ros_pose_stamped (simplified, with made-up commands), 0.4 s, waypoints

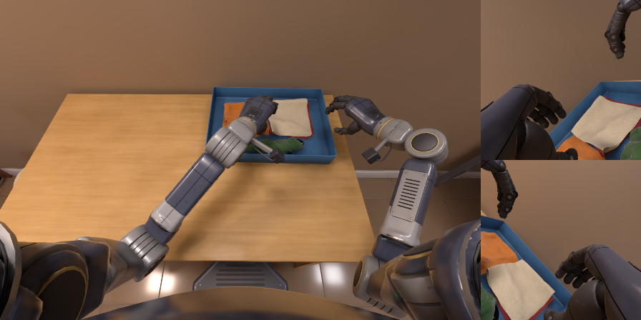R 520 -280 1031, 47 25 -85, 74 40 53, 45, tips 15 17 124, 21 77 125, 4 77 125, -13 77 122, -27 79 109. L 520 -81 1031, 47 -25 -85, -75 40 -53, 44, tips 15 -17 124, 21 -77 125, 4 -77 125, -13 -77 121, -28 -79 109. Base. Head 0 60. Camera 100 -1 1521, 50 0 -87, 0 -100 0
right_pose: {position: {x: 0.5201, y: -0.2805, z: 1.0307}, orientation: {x: 0.492, y: 0.825, z: 0.238, w: 0.142}}
right_gripper: {position: 0.0447}
right_thumb: {thumb_x: 0.0147, thumb_y: 0.0171, thumb_z: 0.1242}
right_index: {index_x: 0.0213, index_y: 0.0766, index_z: 0.1253}
right_middle: {middle_x: 0.0037, middle_y: 0.0770, middle_z: 0.1253}
right_ring: {ring_x: -0.0127, ring_y: 0.0772, ring_z: 0.1218}
right_little: {little_x: -0.0272, little_y: 0.0791, little_z: 0.1090}
left_pose: {position: {x: 0.5203, y: -0.0813, z: 1.0312}, orientation: {x: -0.495, y: 0.824, z: -0.237, w: 0.141}}
left_gripper: {position: 0.0443}
left_thumb: {thumb_x: 0.0148, thumb_y: -0.0175, thumb_z: 0.1238}
left_index: {index_x: 0.0211, index_y: -0.0771, index_z: 0.1253}
left_middle: {middle_x: 0.0037, middle_y: -0.0766, middle_z: 0.1251}
left_ring: {ring_x: -0.0126, ring_y: -0.0773, ring_z: 0.1213}
left_little: {little_x: -0.0277, little_y: -0.0794, little_z: 0.1095}
base: {forward: 0.0000, left: 0.0000, turn_left: 0.000}
head: {pan: 0.000, tilt: 1.045}

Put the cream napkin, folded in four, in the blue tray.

right_pose: {position: {x: 0.5093, y: -0.2806, z: 1.0353}, orientation: {x: 0.489, y: 0.826, z: 0.240, w: 0.142}}
right_gripper: {position: 0.0544}
right_thumb: {thumb_x: 0.0147, thumb_y: 0.0116, thumb_z: 0.1242}
right_index: {index_x: 0.0213, index_y: 0.0821, index_z: 0.1253}
right_middle: {middle_x: 0.0037, middle_y: 0.0826, middle_z: 0.1253}
right_ring: {ring_x: -0.0127, ring_y: 0.0827, ring_z: 0.1218}
right_little: {little_x: -0.0272, little_y: 0.0831, little_z: 0.1090}
left_pose: {position: {x: 0.5114, y: -0.0597, z: 1.0361}, orientation: {x: -0.491, y: 0.826, z: -0.237, w: 0.142}}
left_gripper: {position: 0.0549}
left_thumb: {thumb_x: 0.0148, thumb_y: -0.0110, thumb_z: 0.1238}
left_index: {index_x: 0.0211, index_y: -0.0824, index_z: 0.1253}
left_middle: {middle_x: 0.0037, middle_y: -0.0821, middle_z: 0.1251}
left_ring: {ring_x: -0.0126, ring_y: -0.0828, ring_z: 0.1213}
left_little: {little_x: -0.0278, little_y: -0.0850, little_z: 0.1095}
base: {forward: 0.0000, left: -0.0005, turn_left: 0.000}
head: {pan: -0.010, tilt: 1.040}
